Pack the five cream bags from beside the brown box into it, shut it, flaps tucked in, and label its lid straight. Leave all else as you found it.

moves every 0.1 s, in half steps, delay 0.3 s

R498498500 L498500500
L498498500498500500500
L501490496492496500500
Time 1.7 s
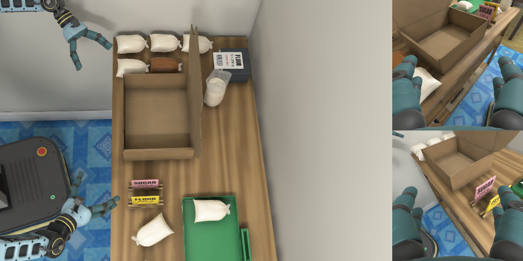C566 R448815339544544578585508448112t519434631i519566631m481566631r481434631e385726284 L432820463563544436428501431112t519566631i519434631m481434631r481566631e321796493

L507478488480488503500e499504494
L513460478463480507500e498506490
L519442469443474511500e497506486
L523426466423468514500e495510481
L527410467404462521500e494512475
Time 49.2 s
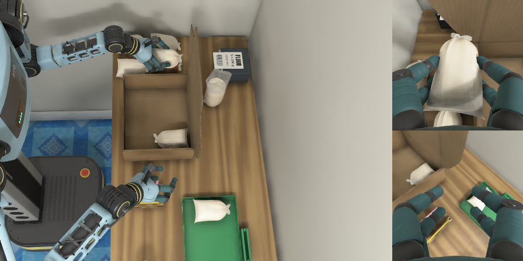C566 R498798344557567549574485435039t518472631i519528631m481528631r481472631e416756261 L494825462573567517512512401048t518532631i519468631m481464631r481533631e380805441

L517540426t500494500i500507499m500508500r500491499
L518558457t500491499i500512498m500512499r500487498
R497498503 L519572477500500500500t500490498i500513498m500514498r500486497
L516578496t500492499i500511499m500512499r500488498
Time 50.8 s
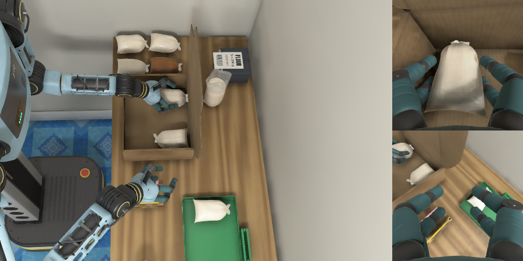C566 R498798344557567549574485435039t518472631i519528631m481528631r481472631e416756261 L502851442572566521516514402068t519543631i519459631m481458631r481542631e387804429

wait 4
L497500505
hold
hold
hold
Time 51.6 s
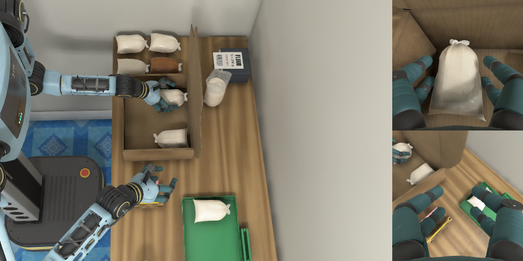C566 R498798344556567549574485435039t518472631i519528631m481528631r481472631e416756261 L502852442572566521516514402072t519544631i519456631m481456631r481544631e387804429

hold
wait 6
L494480499
L489458498
L485436495
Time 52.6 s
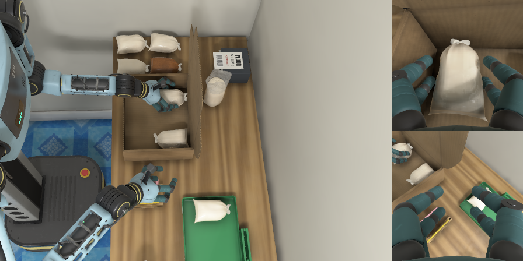C566 R498798344556567549574485435039t518472631i519528631m481528631r481472631e416756261 L502852443572566521516514402072t519544631i519456631m481456631r481544631e386804429

L480420494e479500499
L474402496
L470392505t500506500i500493500m500494500r500506500
L466404537499502502500t500510500i500489500m500489500r500510500
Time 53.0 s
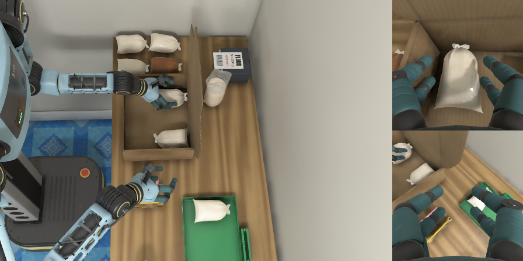C566 R498798344556567549574485435039t518472631i519528631m481528631r481472631e416756261 L500843442572566521516514402072t519544631i519456631m481456631r481544631e384804428

L464428574497502505500t500509500
L464456609496502507500m500494500
L465476630496502509500e496506579
L464486636496502509500
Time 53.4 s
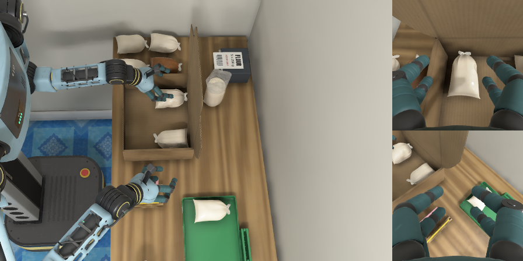C566 R498798344556566549574485435039t518472631i519528631m481528631r481472631e416756261 L495827446571567520515513402088t519553631i519448631m481448631r481552632e380804430

L465490638496502509500
L466500633496502509500
L467512629496502507500
L468528618496502507500
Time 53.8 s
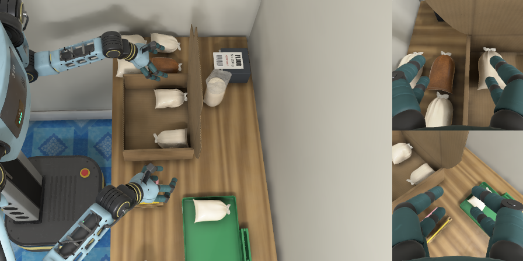C566 R498798344556567549574485435039t518472631i519528631m481528631r481472631e416756261 L489825468568571517513511402092t519554631i519446631m481446631r481554632e379805443

L468542608
L470554598499500504500
L472560589499500504500
L478554571
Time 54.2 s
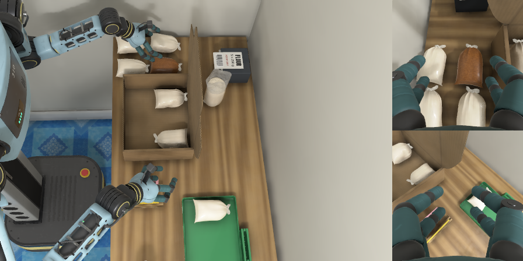C566 R498798344556567549574485435039t518472631i519528631m481528631r481472631e416756261 L484828488565575514511509401092t519554631i519446631m481446631r481554632e378803454

L482542554e496492528
L489524531
hold
hold
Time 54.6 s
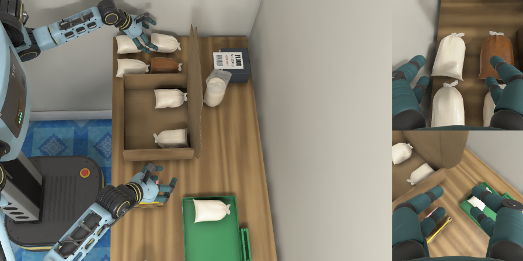C566 R498798344556567549574485435039t518472631i519528631m481528631r481472631e416756261 L480838500563576513511509401092t519554631i519446631m481446631r481554632e377802459

L498500500
hold
hold
hold
hold
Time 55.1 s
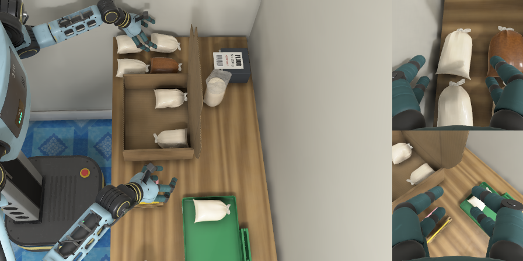C566 R498798344556567549574485435039t518472631i519528631m481528631r481472631e416756261 L480839502563576514511509401092t519554631i519446631m481446631r481554632e376801461

L498500499
hold
hold
L498498499
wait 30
L511506502500506500500
L521514503500512500500
L534524506500514500500
L543534506500512500500
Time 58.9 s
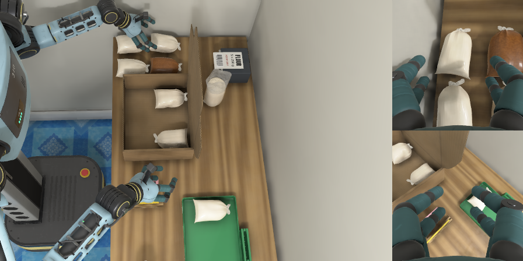C566 R498797344557567549574485435039t518472631i519528631m481528631r481472631e416756261 L480839502563576513510509401092t519554631i519446631m481446631r481554632e377801461

L547544505500508500500
L545550506t500495500i500506500m500505500r500495500
L540548505t500489500i500511500m500511500r500489500
L534542504t500495500i500502500m500503500r500498500
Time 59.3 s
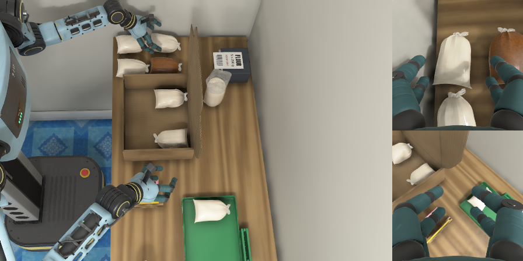C566 R498798344557567549574485435039t518472631i519528631m481528631r481472631e416756261 L487845503564576509503509400092t519554631i519446631m481446631r481554632e383801464

L525532502t500496500i500506500m500506500r500494500
L518524500t500497500i500504500m500504500
L512514499i500504500r500497500
Li500503500m500505500r500497500
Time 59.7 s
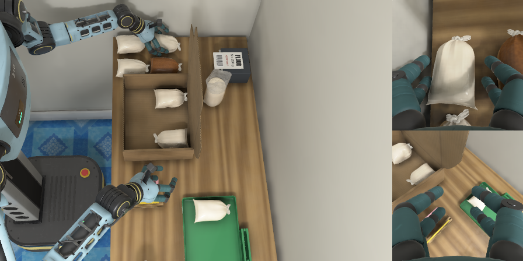C566 R498797344557567549574485435039t518472631i519528631m481528631r481472631e416756261 L493852504564576509502509400079t519547631i519452631m481450631r481548632e390800465

Lm500505500
Lt500497500i500504500r500496500
Lt500493500i500510500m500511501r500491500
Lt500490500m500511501
